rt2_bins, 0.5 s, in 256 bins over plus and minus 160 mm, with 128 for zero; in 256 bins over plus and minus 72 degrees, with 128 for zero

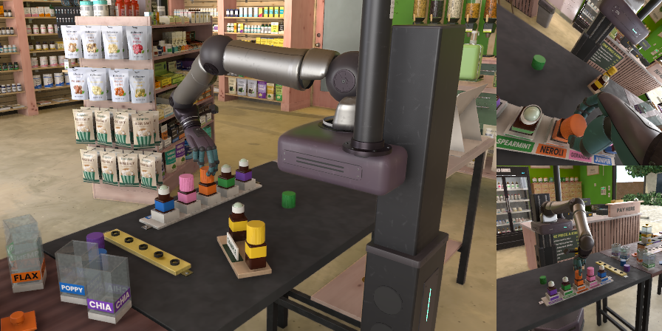R 577 -57 114, -1 0 -100, -97 24 0, 35, tips 15 21 124, 23 71 126, 6 70 125, -10 43 56, -22 42 51. Base. Camera -442 947 582, 62 -73 -30, -76 -65 0

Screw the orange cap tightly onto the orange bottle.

0 128 128 128 128 128 129 199 127 117 130 129 135 129 128 133 129 128 128 128 128 128 128 128 128 128
